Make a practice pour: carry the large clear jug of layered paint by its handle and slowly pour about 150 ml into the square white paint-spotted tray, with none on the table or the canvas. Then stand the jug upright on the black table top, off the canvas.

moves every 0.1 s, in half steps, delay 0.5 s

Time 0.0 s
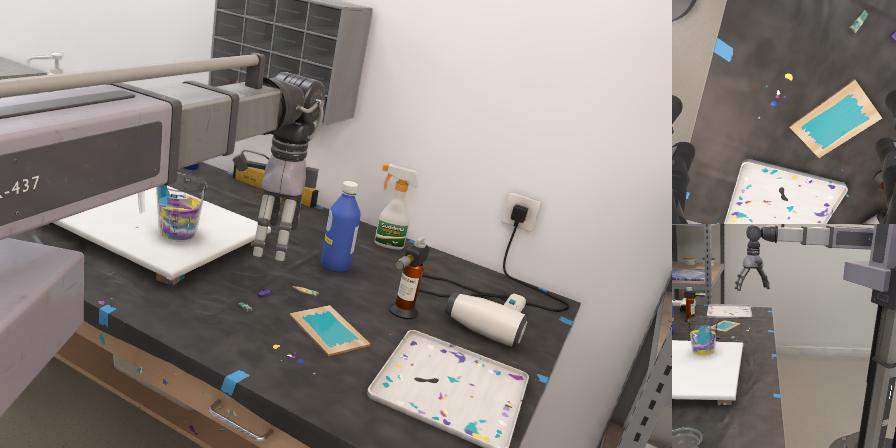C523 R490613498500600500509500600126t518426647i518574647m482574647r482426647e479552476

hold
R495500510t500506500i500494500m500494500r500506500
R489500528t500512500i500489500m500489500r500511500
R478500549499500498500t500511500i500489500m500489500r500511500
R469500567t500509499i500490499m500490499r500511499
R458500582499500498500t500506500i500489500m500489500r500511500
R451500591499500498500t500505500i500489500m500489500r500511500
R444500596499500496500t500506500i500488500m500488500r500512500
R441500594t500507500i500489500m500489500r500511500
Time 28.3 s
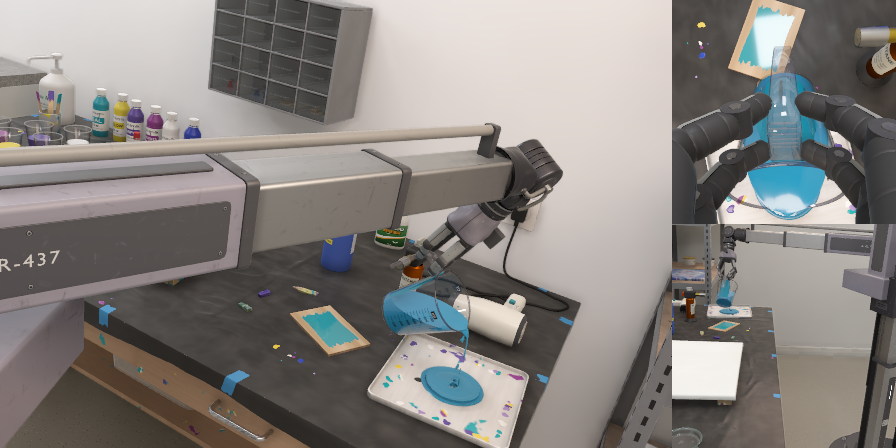C523 R560614501460586530560500580013t518486645i518515646m482518646r482483646e565561467

R499498498
R499498498501500502500
R501498497
hold
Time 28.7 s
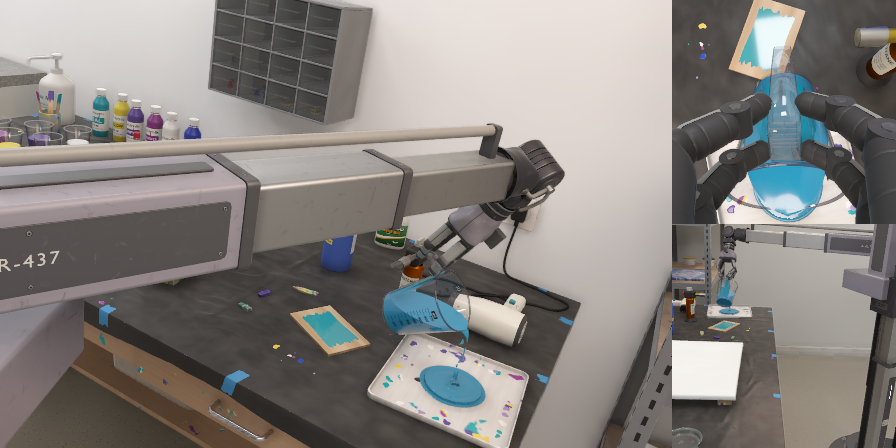C523 R561614501459586531560500580013t518486645i518515646m482518646r482483646e566561467

R502498499501500502500
hold
hold
R499498498
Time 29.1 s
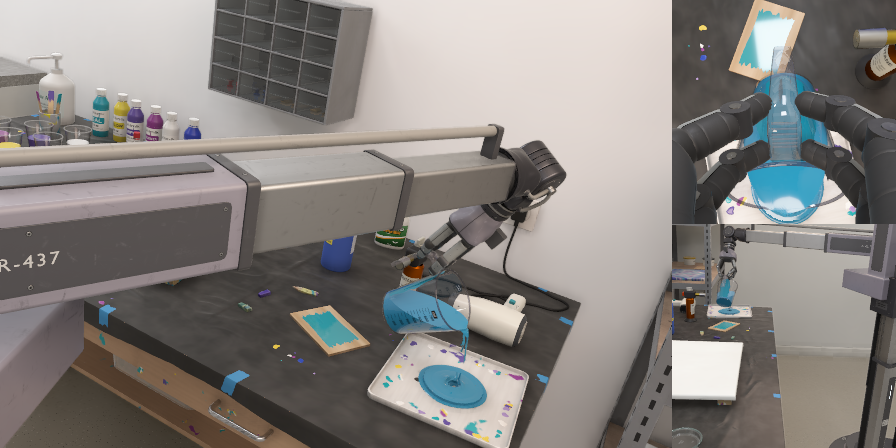C523 R561614501458585531560500580013t518486645i518515646m482518646r482483646e567561466

hold
hold
hold
Ri500461477r500543471
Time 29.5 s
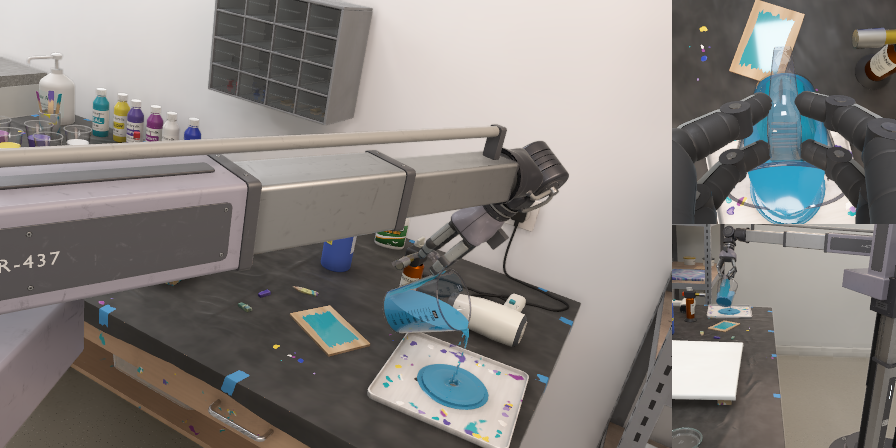C523 R561613501458585531560500580013t518486645i518515646m482518646r482483646e567561466

hold
hold
hold
hold
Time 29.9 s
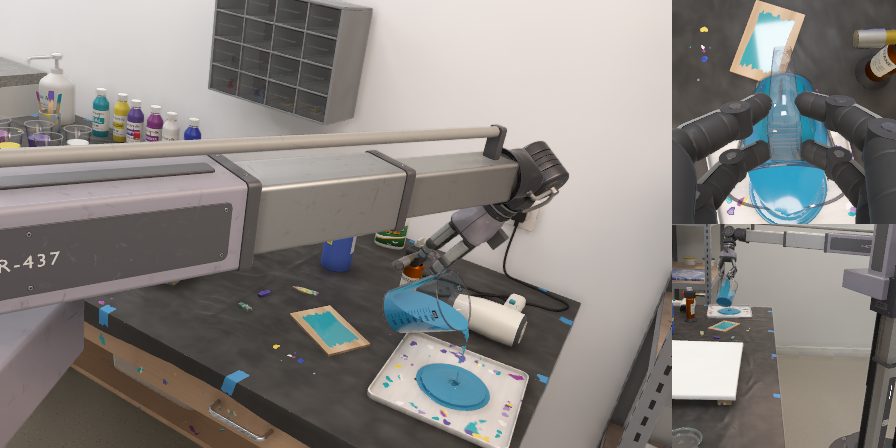C523 R561613501458585531560500580013t518486645i518515646m482518646r482483646e567561466

hold
hold
hold
hold
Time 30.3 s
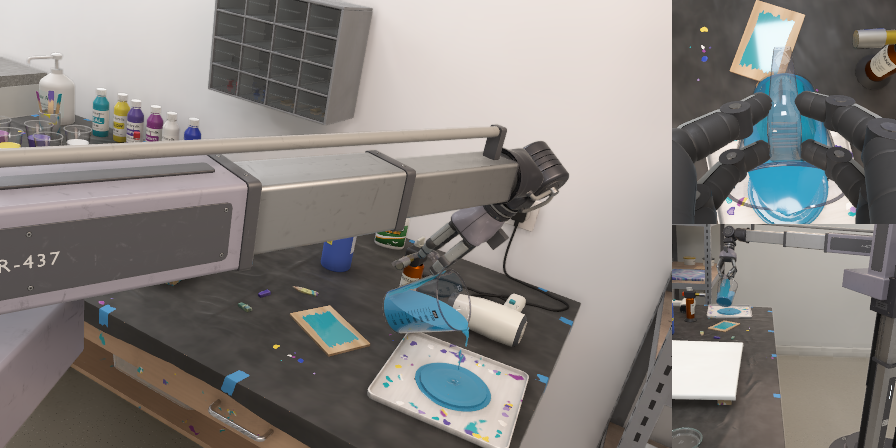C523 R561613501458585531560500580013t518486645i518515646m482518646r482483646e567561466

hold
hold
hold
hold
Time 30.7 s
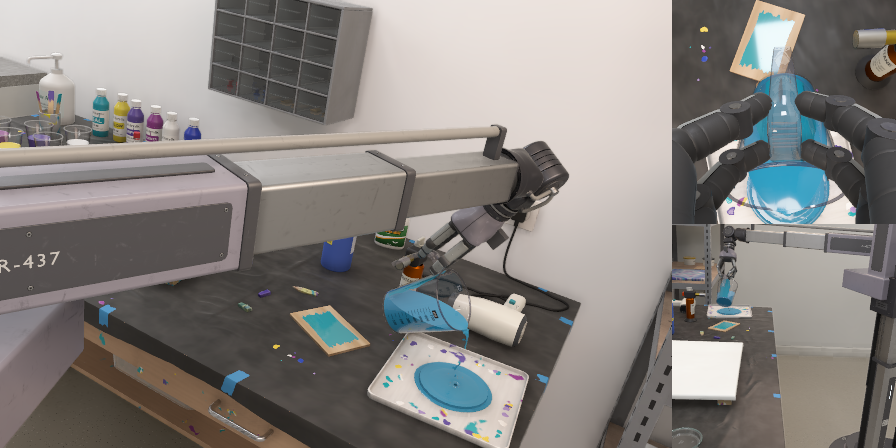C523 R561613501458585531560500580013t518486645i518515646m482518646r482483646e567561466

hold
hold
hold
hold
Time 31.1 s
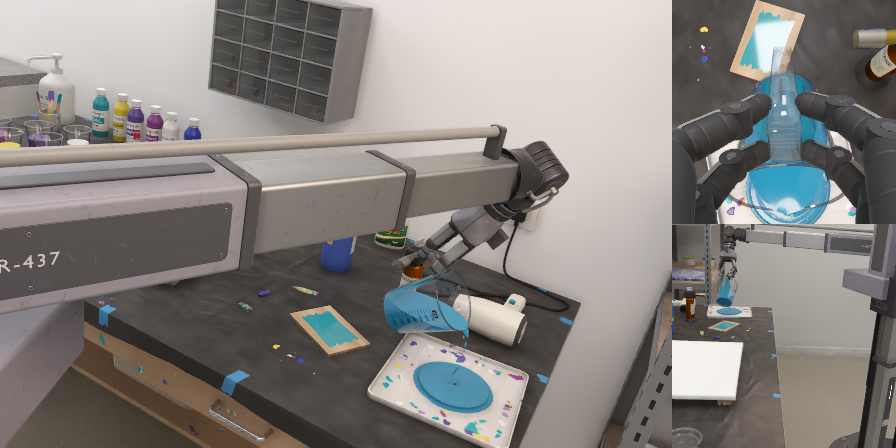C523 R561613501458585531560500580013t518486645i518515646m482518646r482483646e567561466

hold
hold
R499498498503500501500
hold
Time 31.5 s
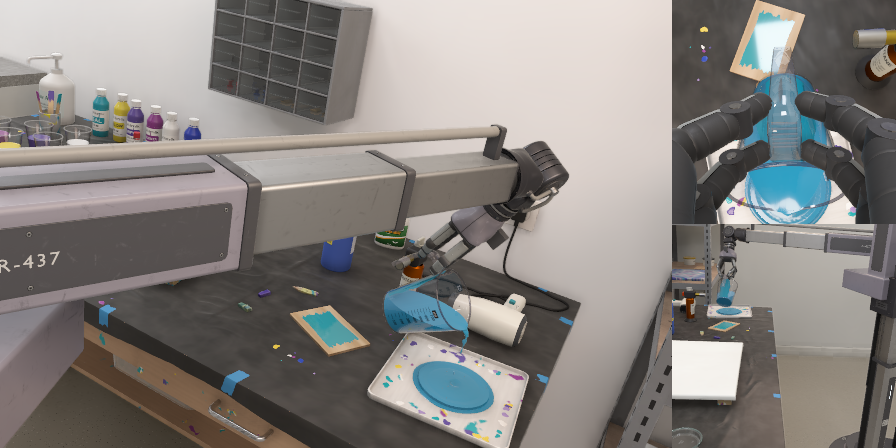C523 R561613501458585531560500580013t518486645i518515646m482518646r482483646e567561466

R501498497
hold
R502498499501500502500
hold
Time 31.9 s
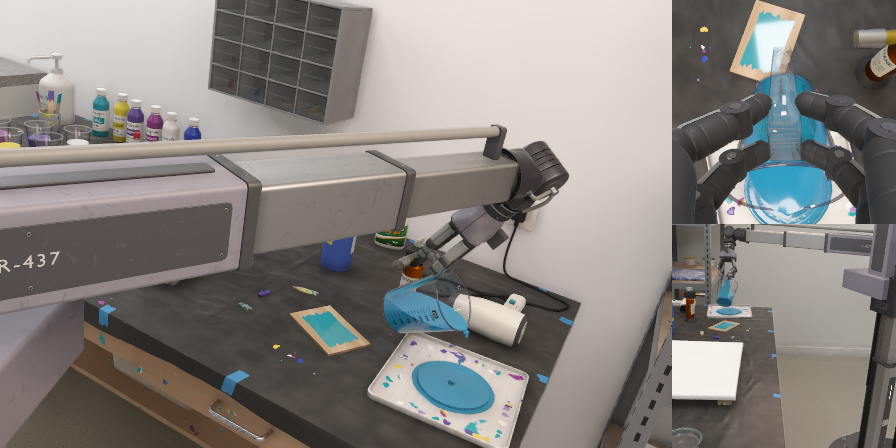C523 R561613501457585532560500580013t518486645i518515646m482518646r482483646e567561466

hold
R501498497501500502500
hold
hold
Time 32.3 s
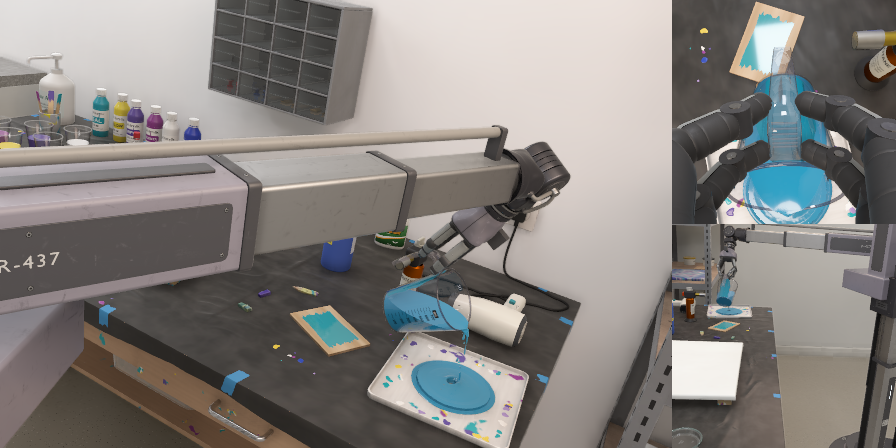C523 R561613500457584532560500580013t518486645i518515646m482518646r482483646e568561465

R502498499
R502498499503500501500
hold
R499498498501500502500
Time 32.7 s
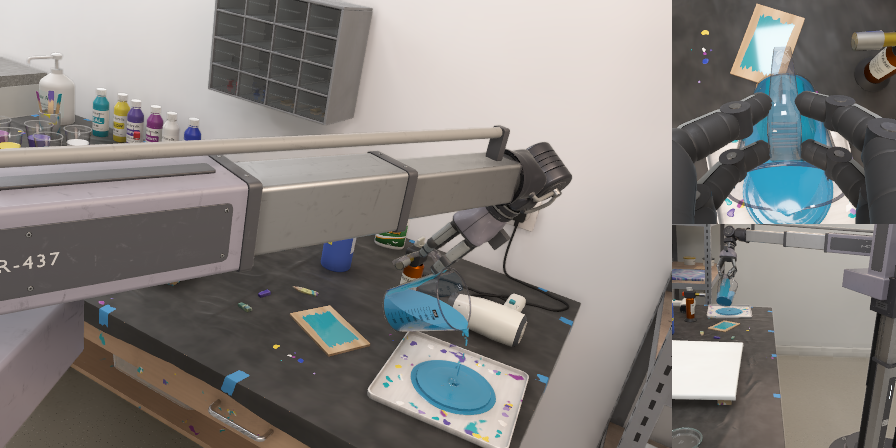C523 R561613500456584532560500580013t518486645i518515646m482518646r482483646e568561465

R499498498501500502500
R502498499
R502498499
R502498499501500502500
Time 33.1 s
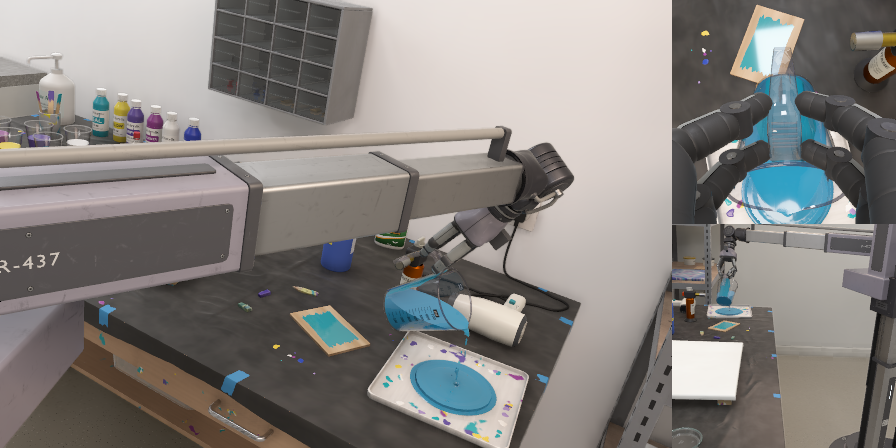C523 R561612500456583533560500580013t518486645i518515646m482518646r482483646e569561465

R501498497
R501498497
R501498497503500501500
hold
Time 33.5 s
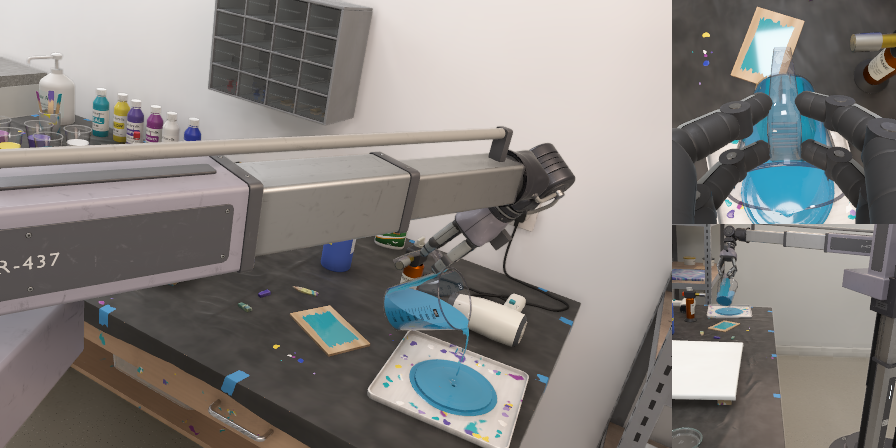C523 R562612500455583533560500580013t518486645i518515646m482518646r482483646e569561465

R501498497
R501498497501500502500
hold
R502498499501500502500
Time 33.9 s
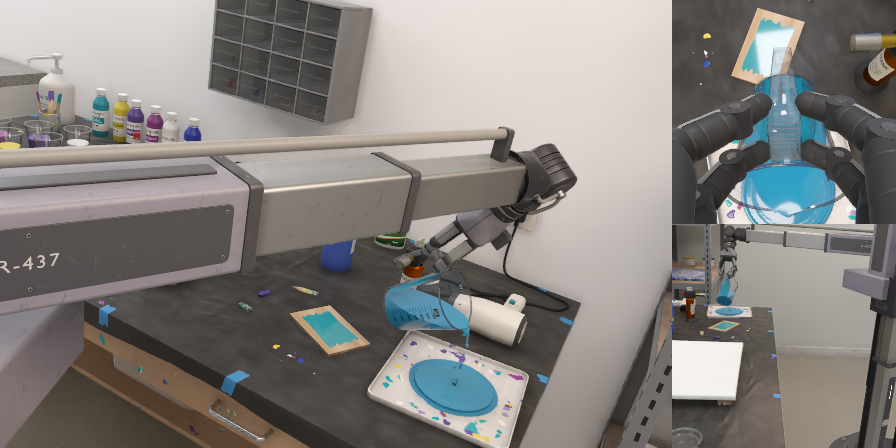C523 R562612500455582534560500580013t518486645i518515646m482518646r482483646e570561464

R502498499
hold
R501498497503500501500
hold
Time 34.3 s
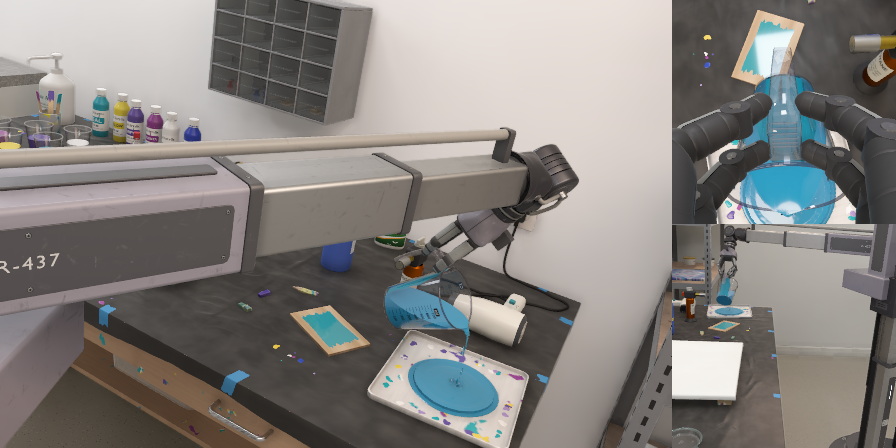C523 R562611500454582534560500580013t518486645i518515646m482518646r482483646e570561464

R501498497
R500498500501500502500
R501498497501500504500
R501498497
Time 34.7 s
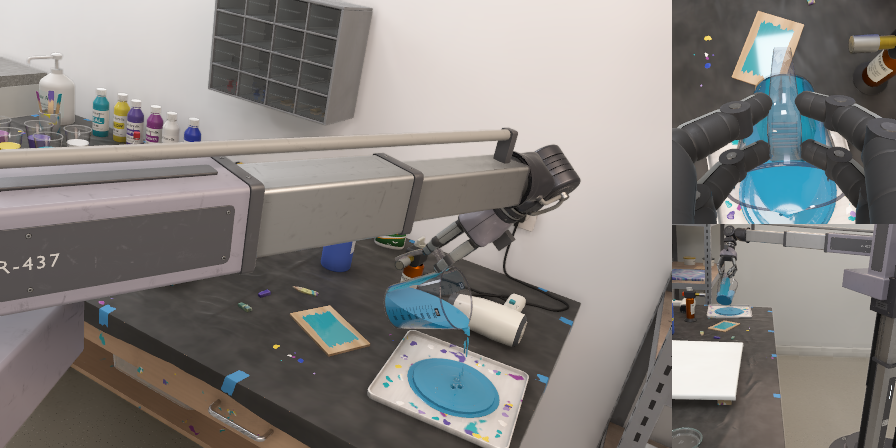C523 R562611500454582534560500580013t518486645i518515646m482518646r482483646e571561463

hold
hold
hold
R500498500
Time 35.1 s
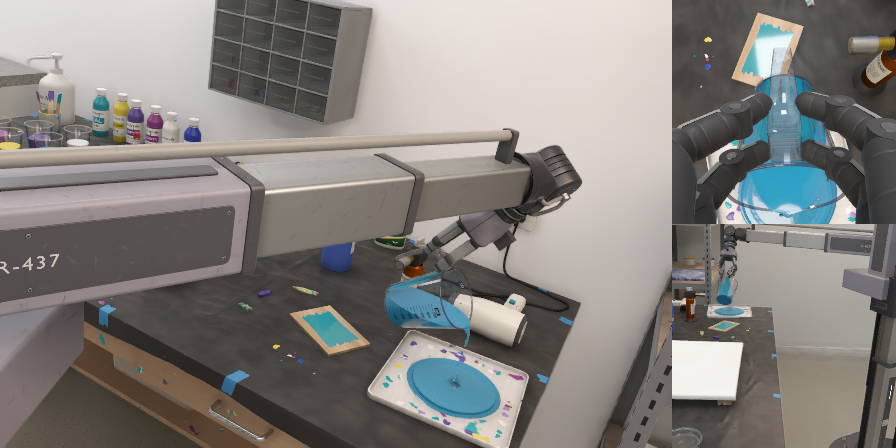C523 R562611500453581535560500580013t518486645i518515646m482518646r482483646e571561463

hold
hold
hold
hold
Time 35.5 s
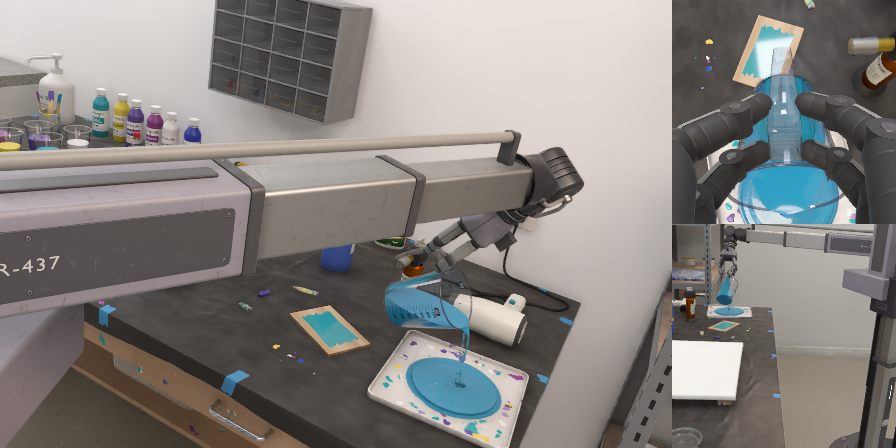C523 R562611499452580535560500580013t518486645i518515646m482518646r482483646e572561463

hold
hold
hold
hold
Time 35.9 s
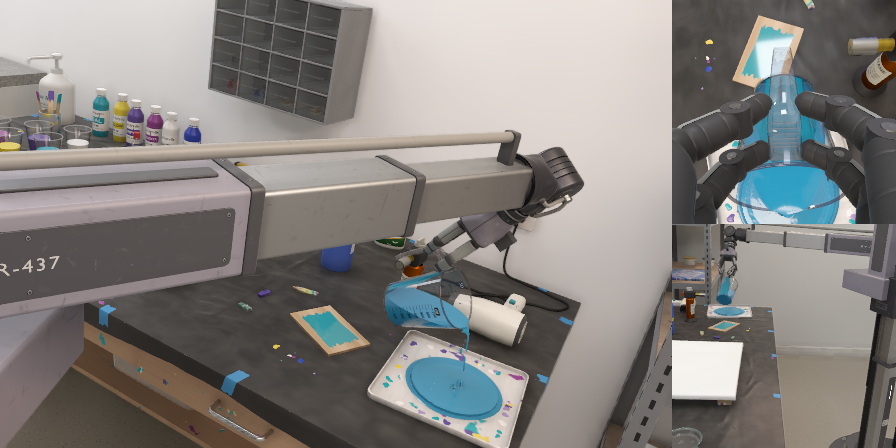C523 R562611499452580535560500580013t518486645i518515646m482518646r482483646e572561463

hold
hold
hold
hold
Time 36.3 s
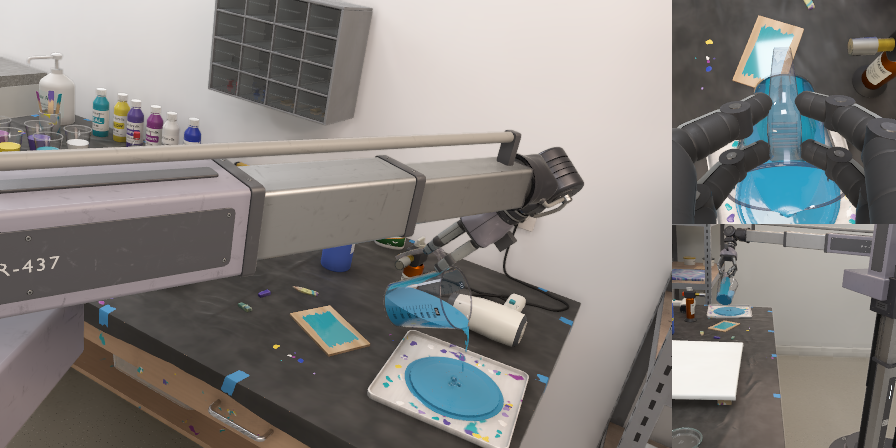C523 R562611499452580535560500580013t518486645i518515646m482518646r482483646e572561463

hold
hold
hold
hold
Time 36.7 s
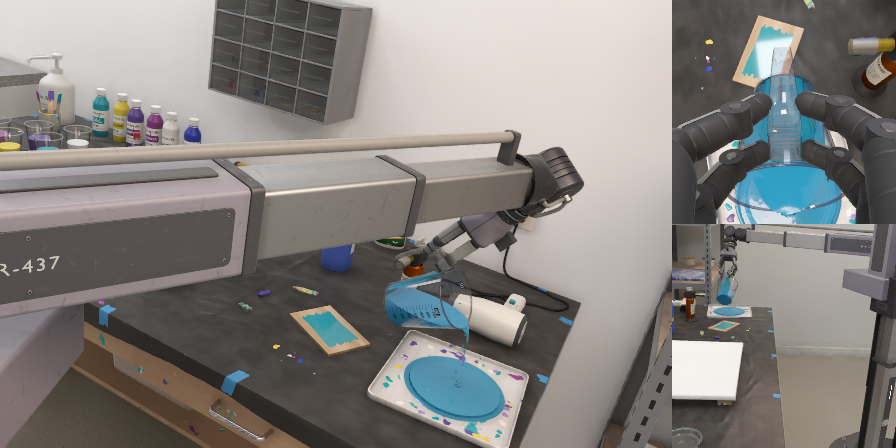C523 R562611499452580535560500580013t518486645i518515646m482518646r482483646e572561463

hold
hold
R494506502496500495500
R488514507491500488500
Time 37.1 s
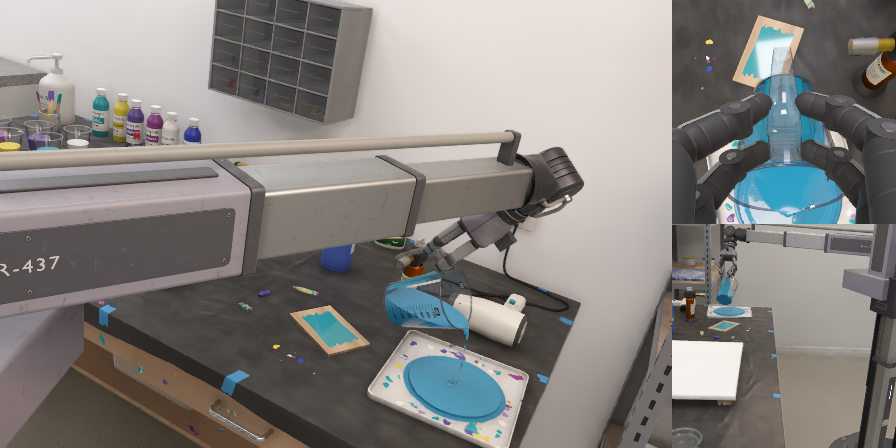C523 R562611499452580535560500580013t518486645i518515646m482518646r482483646e572561463

R481522513487500483500
R478526517485500478500
R478528517483500477500
R478526515482500475500
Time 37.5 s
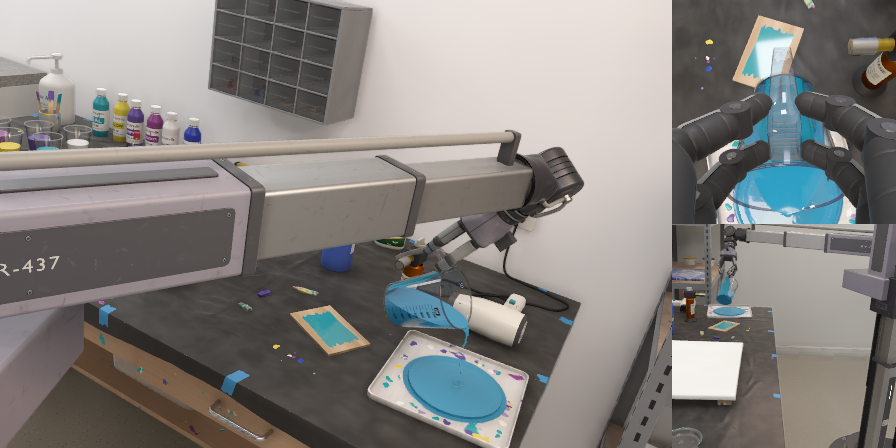C523 R562611500453581535560500580013t518486645i518515646m482518646r482483646e571561463

R478522515482500475500
R480518514482500475500
R483516513480500475500
R483512513480500475500
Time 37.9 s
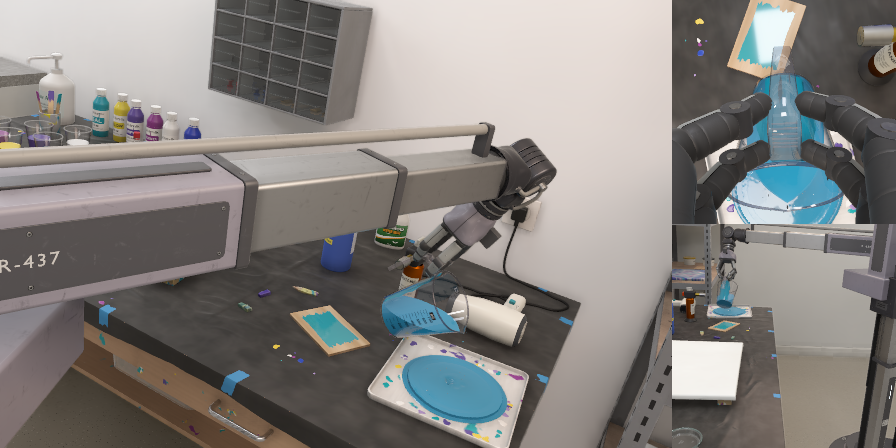C523 R558617502465590526560500580013t518486645i518515646m482518646r482483646e560561470

R485508512481500473500
R485504510481500473500
R486500509482500475500
R488498507482500475500
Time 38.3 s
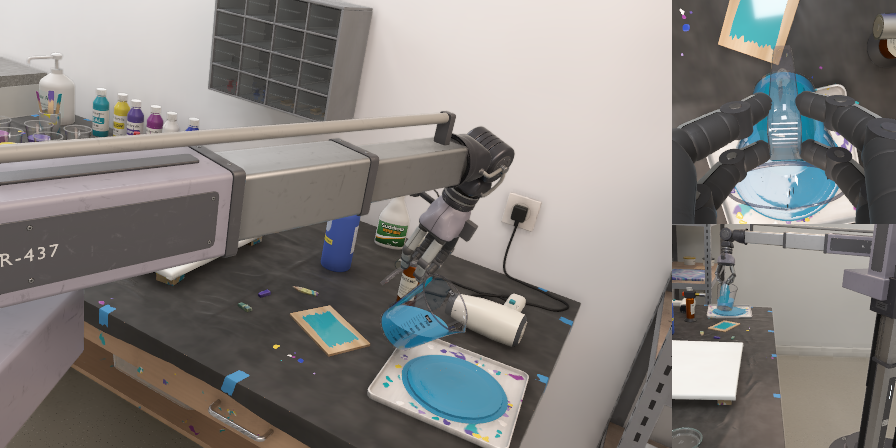C523 R555621505482598513560500580013t518486645i518515646m482518646r482483646e548561479

R487496505482500475500
R479492501480500475500
R464488494480502475500
R446484486482500475500
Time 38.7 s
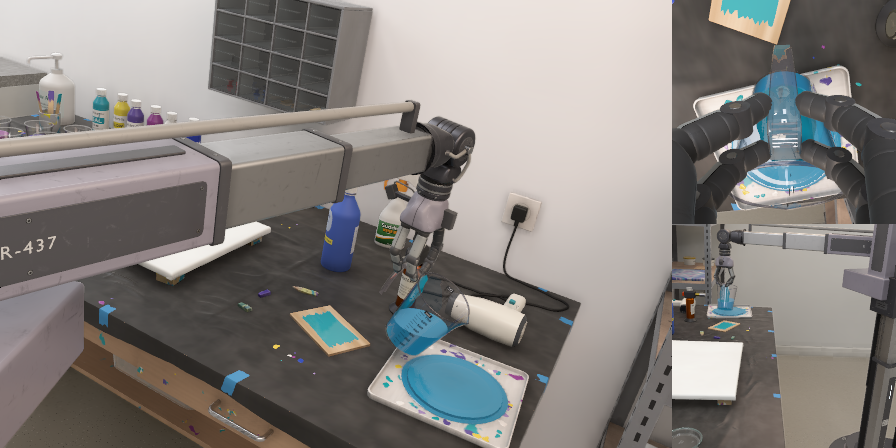C523 R552623507501600500560499580013t518486645i518515646m482518646r482483646e535561488

R428482478483500477500
R415484472487500481500
R410488470491500486500
R407492468493500492500t500524488m500458473r500543470
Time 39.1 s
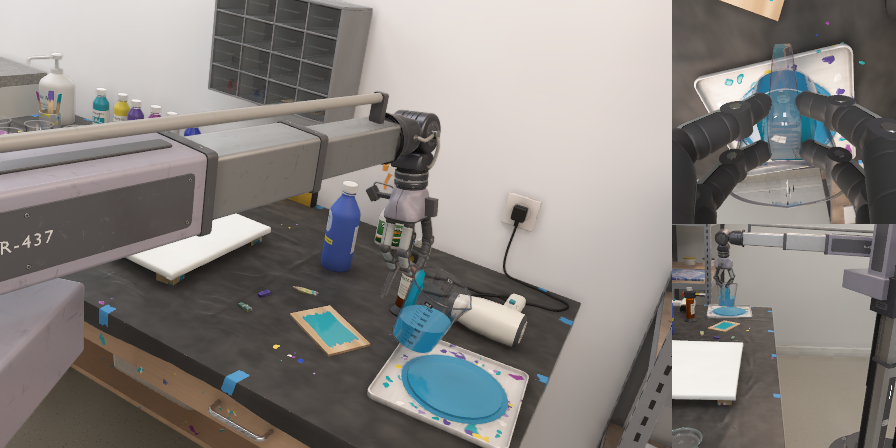C523 R548621507518598487560500580013t518486645i518515646m482518646r482483646e522561495

R405496467
R410498470
R412498471
R419498472
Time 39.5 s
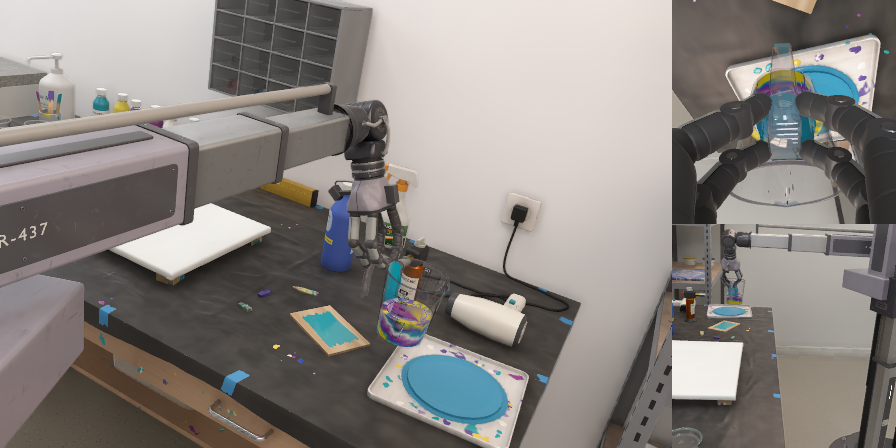C523 R534618502530593479560499580013t518486645i518515646m482518646r482483646e506561494

R431498476
R444500480
R458500486
R471498490
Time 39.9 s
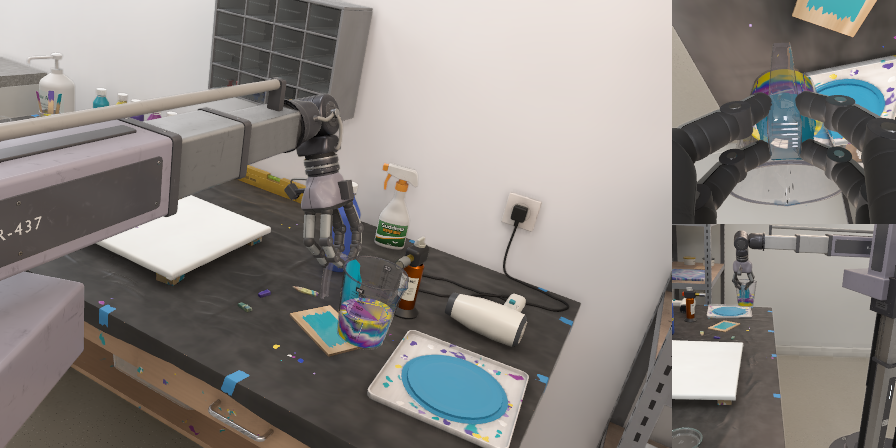C523 R515618495532592477560499580013t518486645i518515646m482518646r482483646e487561488

R485498495
hold
R500498500
hold
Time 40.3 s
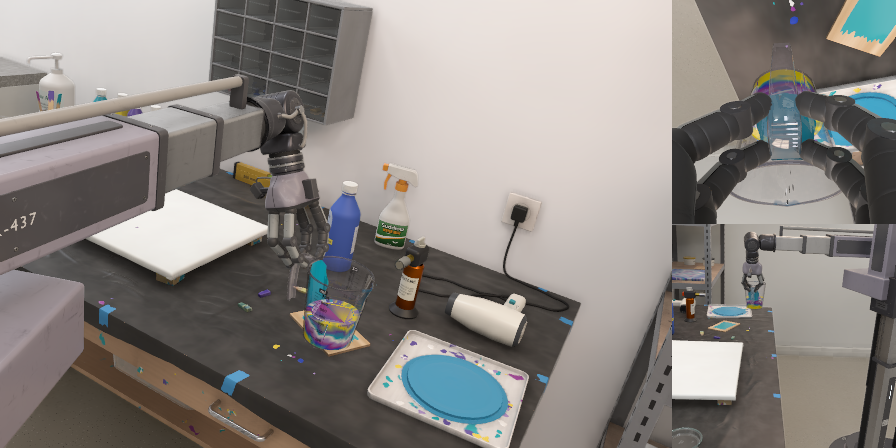C523 R501618490531592478560499580013t518486645i518515646m482518646r482483646e473561482

R498498501499500496500
hold
R500498500
hold
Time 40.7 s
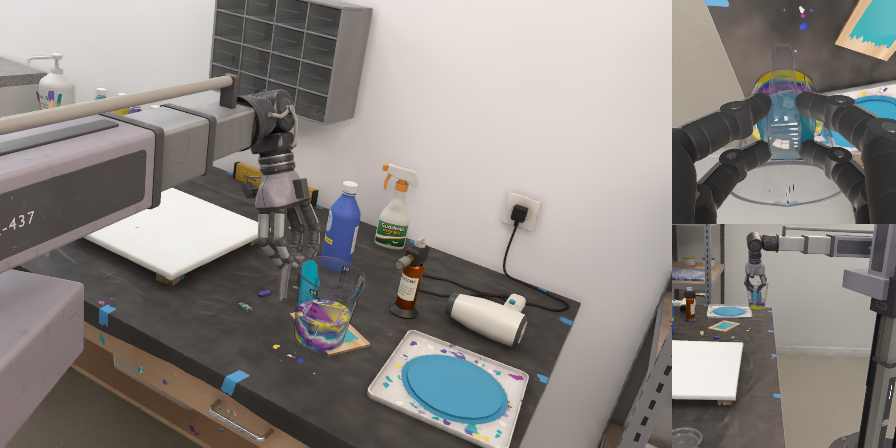C523 R499618489531592477560499580013t518486645i518515646m482518646r482483646e470561480

hold
hold
hold
hold
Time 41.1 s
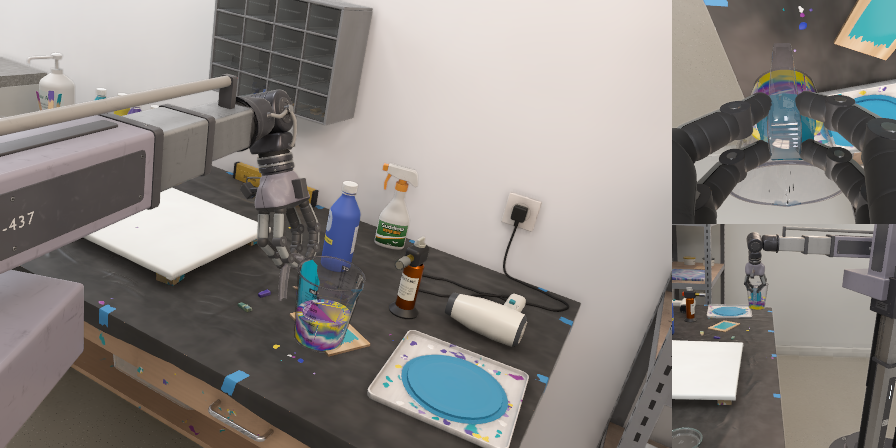C523 R499618489532592477560499580013t518486645i518515646m482518646r482483646e469561480

hold
hold
hold
hold
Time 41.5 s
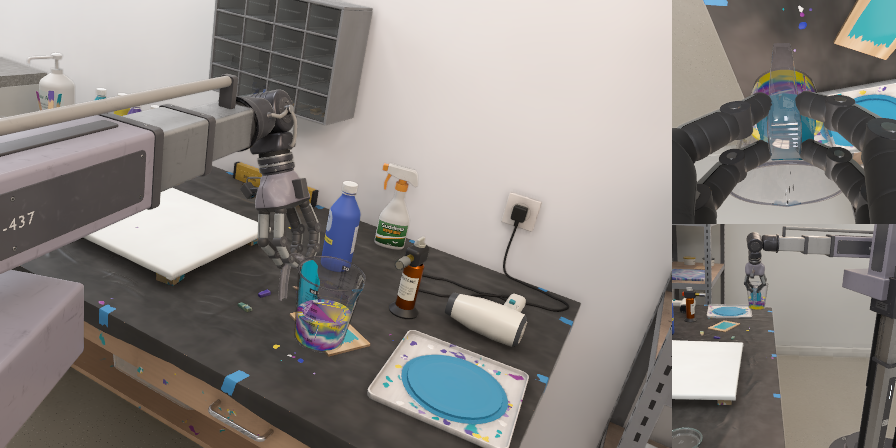C523 R499618489532592477560499580013t518486645i518515646m482518646r482483646e469561480

R500502500
R500514500e499516503
R500530500e498532501
R500546500e502542499
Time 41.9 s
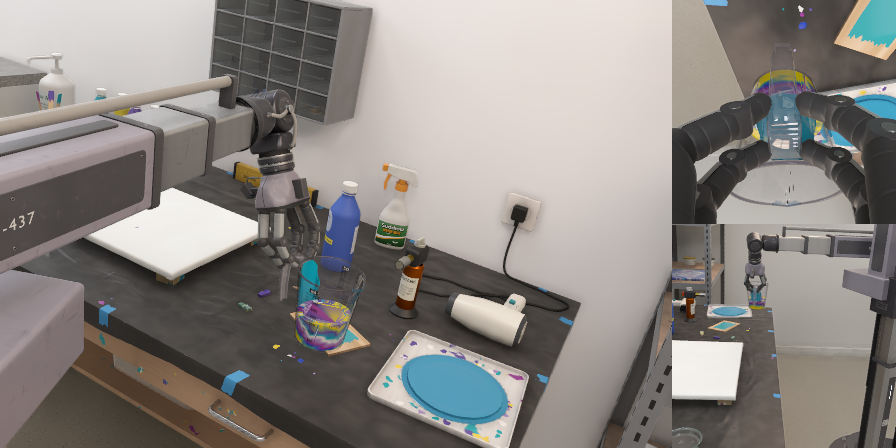C523 R499618489532592477560499580013t518486645i518515646m482518646r482483646e469561480

R498556501e503546497
R497556499e503546497
R499552498e500544500
R500552500e500544500
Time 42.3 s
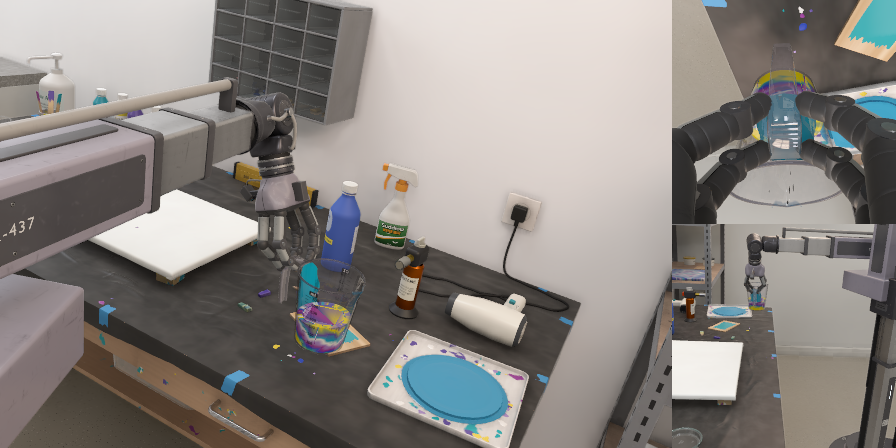C523 R499621489532592477560499580013t518486645i518515646m482518646r482483646e470564480

R498554501e501546502
R498546501e497546503
R498530501e494536507
R500512500e497516503
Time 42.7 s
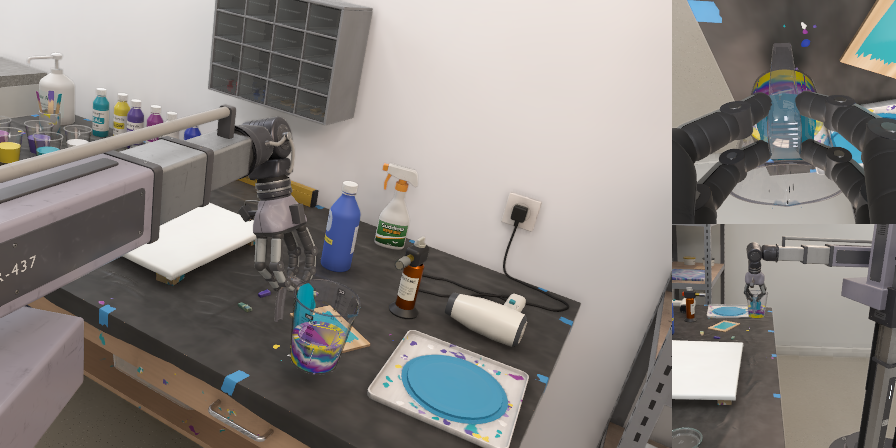C523 R499631489531593478560499580013t518486645i518515646m482518646r482483646e470574480

hold
hold
hold
hold
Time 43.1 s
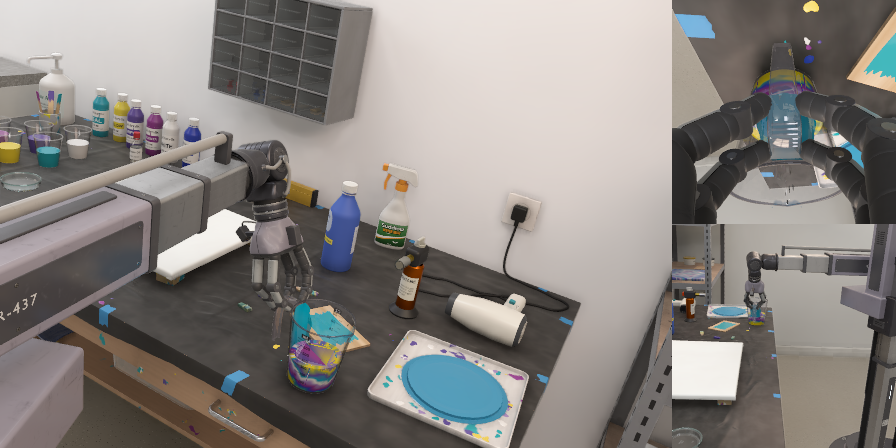C523 R499641489532592477560499580013t518486645i518515646m482518646r482483646e469584480

R500500500500500500500t500515493i500475488m500472486r500529484
Rt500503499i500495498m500495498r500506498
R500500500t500499500i500501500m500501500r500499500
Rt500499500i500501500m500501500r500499500
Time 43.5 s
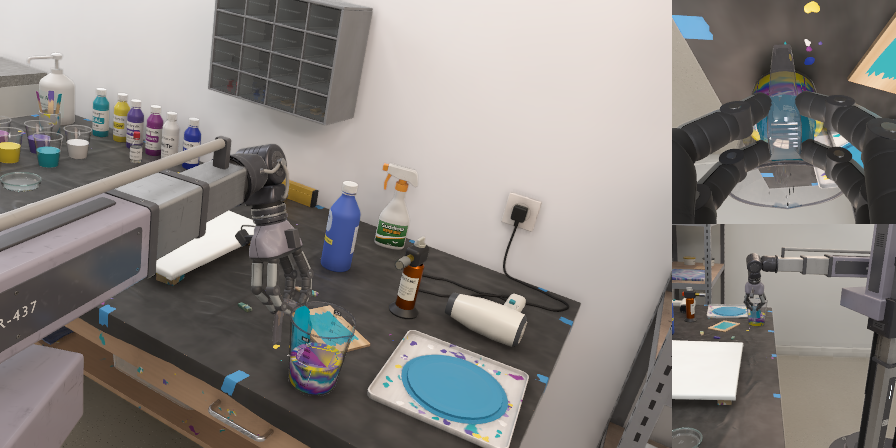C523 R499641489532592477560499580013t518486645i518515646m482518646r482483646e469584480

Rt500498500i500501500m500501500r500499500
Rt500498500i500502500m500502500r500499500
Rt500492500i500509500m500507500r500493500
Rt500487500i500515500m500513500r500486500
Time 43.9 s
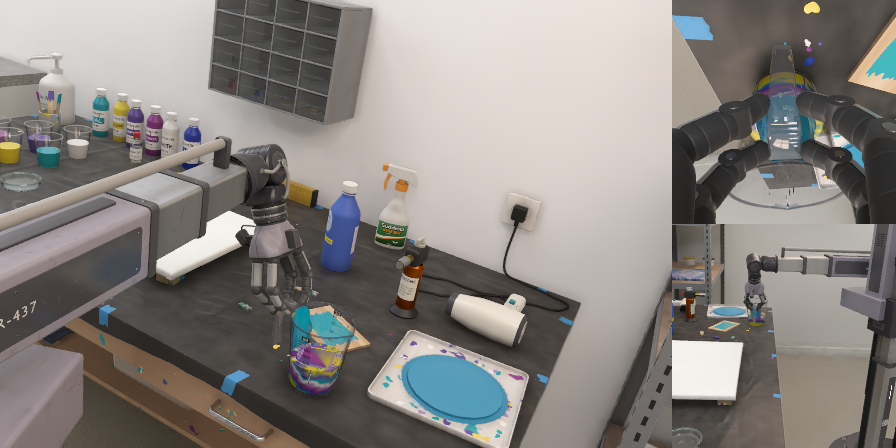C523 R499641489532592477560499580016t518484646i518516646m482520646r482482646e470584480

Rt500487500m500511500r500488500
Rm500507500
hold
hold
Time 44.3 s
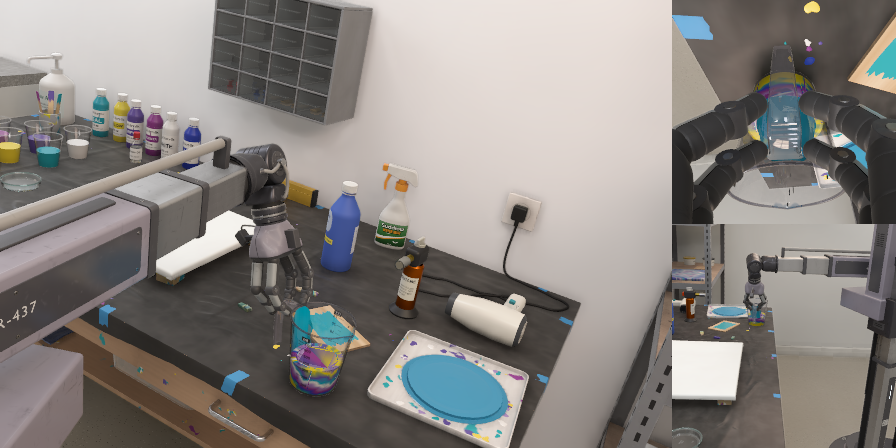C523 R499641489532592477560499580023t518481646i518519647m482522646r482479646e469584480

hold
Rt500499501
hold
hold
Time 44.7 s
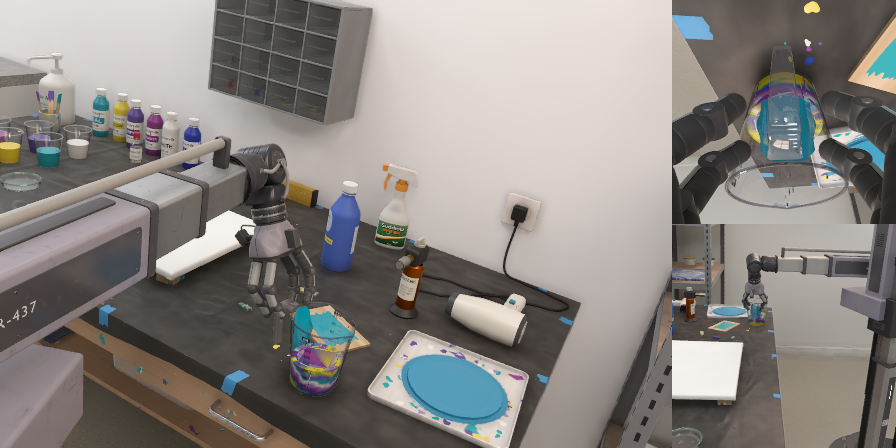C523 R499641489532592477560499580048t518468646i518532647m482533646r482467646e469584480

R500498500
R500488500e500488500
R500472500e500472500
R500456500e499460503
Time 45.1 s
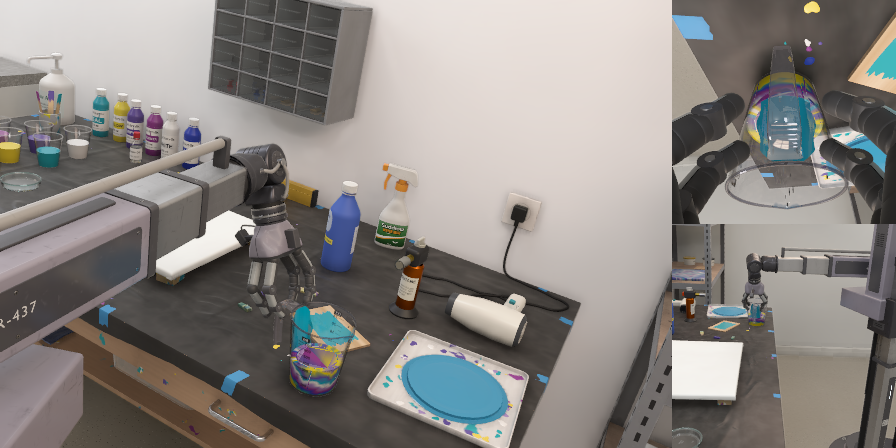C523 R499641489532592477560499580050t518467647i518533647m482533646r482467646e469584480

R500444500e497454503
R500440500e495454504
R500444500e497454503
R500444500e499454503
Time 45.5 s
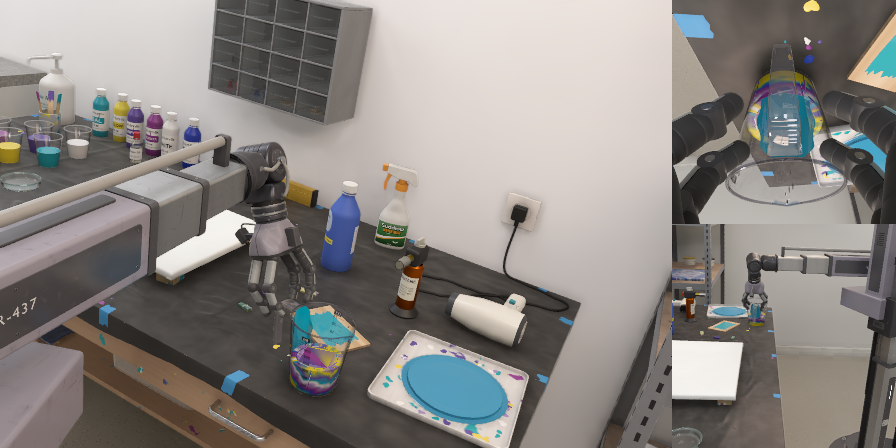C523 R499638489532592477560499580050t518467647i518533647m482533646r482467646e469582480

R500444500e500454500
R500448500e500454500
R500458500e505454496
R500476500e505472496
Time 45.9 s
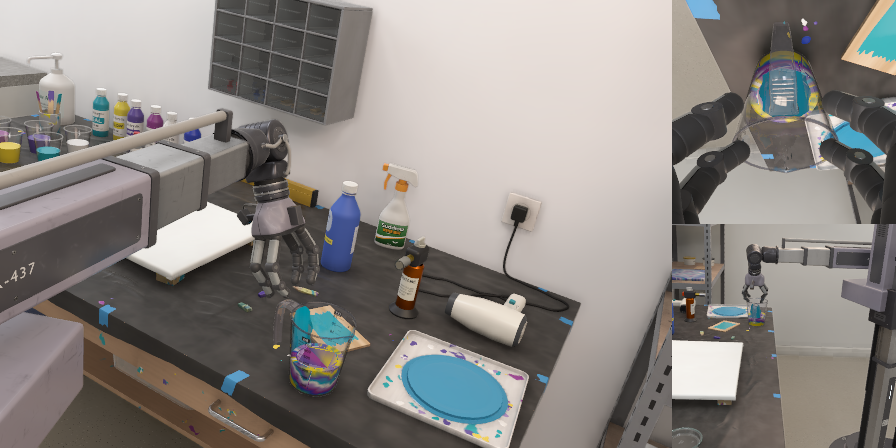C523 R499629489534591476560499580050t518467647i518533647m482533646r482467646e469574481

R500492500
hold
hold
hold
